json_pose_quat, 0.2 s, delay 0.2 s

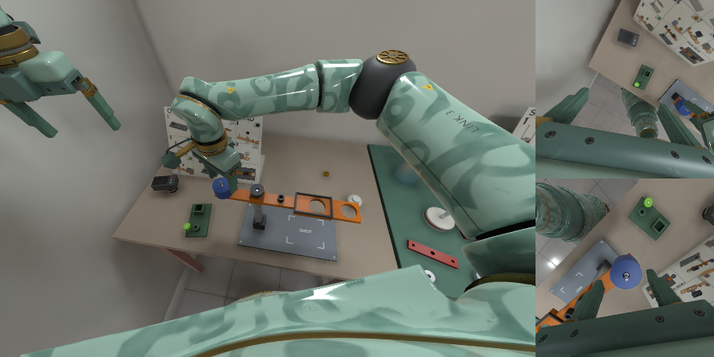R 409 50 249, 1 2 -100, 74 67 2, 68. L 476 299 403, 1 0 -100, 0 -100 0, 110. Base. Camera 109 -14 624, 60 -11 -79, -19 -98 0
{"right": {"position": [0.409, 0.050, 0.249], "rotation": [0.001, -0.407, -0.913, -0.010], "gripper": 0.068}, "left": {"position": [0.476, 0.299, 0.403], "rotation": [0.002, 1.000, 0.000, 0.004], "gripper": 0.110}, "base": [0.000, 0.000, 0.000]}

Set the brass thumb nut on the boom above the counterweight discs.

{"right": {"position": [0.426, -0.010, 0.273], "rotation": [0.005, -0.407, -0.913, -0.008]}, "left": {"position": [0.476, 0.298, 0.404]}}
